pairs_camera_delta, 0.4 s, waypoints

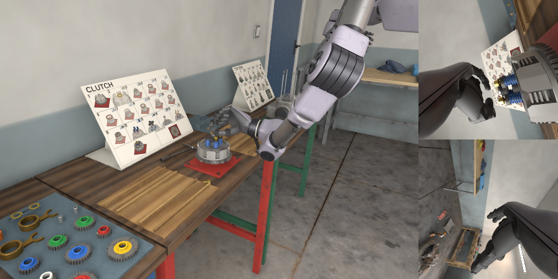R 828 -483 1518, 79 58 -18, 52 -48 71, 96, tips 15 -12 123, 26 105 124, 5 106 125, -16 106 122, -40 102 103. L 2 -42 968, -98 19 -9, 19 67 -71, 8, tips 15 -30 108, 22 -63 110, 5 -43 74, -11 -40 66, -27 -38 59. Base. Camera 492, 2 -92 -40

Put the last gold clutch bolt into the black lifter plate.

R: position x=+0 y=+0 z=+0 rotation rx=-0.7 ry=-0.5 rz=+0.2 thumb thumb_x=+0 thumb_y=+0 thumb_z=+0 index index_x=+0 index_y=+0 index_z=+0 | L: position x=+5 y=-11 z=-4 rotation rx=+0.0 ry=-0.1 rz=+0.1 thumb thumb_x=+0 thumb_y=+1 thumb_z=+0 index index_x=+0 index_y=+0 index_z=+0 middle middle_x=+0 middle_y=+0 middle_z=+0 ring ring_x=+0 ring_y=+0 ring_z=+0 little little_x=+0 little_y=+0 little_z=-1 | base forward=+0 left=+0 turn_left=+0.0
